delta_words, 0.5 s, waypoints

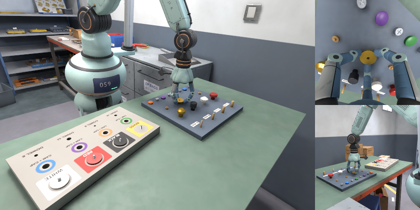R 112 346 699, 0 100 -1, 70 0 71, 33, tips 0 -24 147, 22 13 146, -22 12 146. Base. Camera 383, 2 47 88, 100 -4 0

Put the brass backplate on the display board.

R left 23 up 36 near 33 close 15t500510496i490493496m510495496
